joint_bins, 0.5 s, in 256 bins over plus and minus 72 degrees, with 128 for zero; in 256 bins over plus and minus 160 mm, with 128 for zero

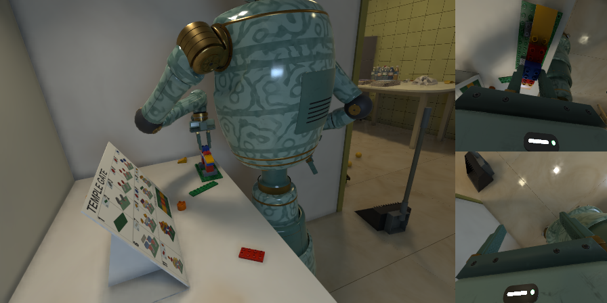R joints -44 9 0 117 134 111 113, 26 -335 732, -34 -30 -89, -62 78 -3, 110. L joints 51 22 -74 106 106 -131 100, 333 78 888, -16 8 -98, -41 -91 -1, 30. Torso joints 396. Base. Camera -492 624 1240, 72 -59 -37, -66 -75 -8

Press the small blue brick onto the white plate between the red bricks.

128 128 128 128 128 128 128 255 125 127 128 126 124 130 125 48 128 128 128 128
